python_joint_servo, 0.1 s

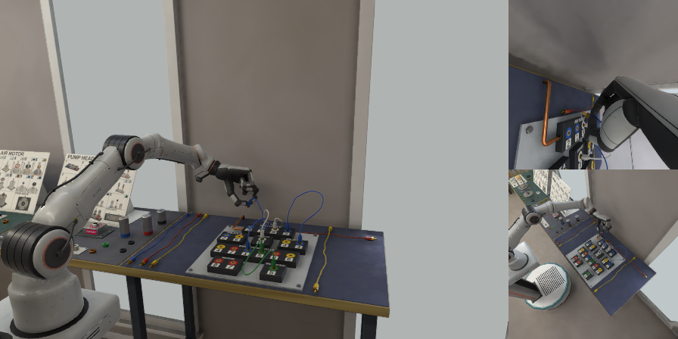R joints 6 56 54 139 -78 -110, 793 -285 957, -36 -55 -75, 76 -64 11, 0, tips 25 51 155, 26 78 157, 9 64 92, -14 60 82, -31 59 74. Torso joints 500. Base. Camera -541 -717 1477, 92 28 -26, 29 -96 -2
arm.servo_j([0.097, 0.976, 0.938, 2.431, -1.353, -1.913])
arm.gripper.move(0.000)
arm.move_thumb(0.025, 0.051, 0.155)
arm.move_index(0.026, 0.078, 0.157)
arm.move_middle(0.009, 0.064, 0.092)
arm.move_ring(-0.014, 0.060, 0.082)
arm.move_little(-0.031, 0.059, 0.074)
torso.move(0.500)
base.move(0.000, 0.000, 0.000)

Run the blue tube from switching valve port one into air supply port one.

arm.servo_j([0.108, 0.988, 0.959, 2.357, -1.374, -2.002])
arm.move_thumb(0.027, 0.065, 0.148)
arm.move_index(0.029, 0.064, 0.149)
arm.move_middle(0.009, 0.064, 0.091)
arm.move_ring(-0.015, 0.060, 0.081)
arm.move_little(-0.030, 0.059, 0.074)
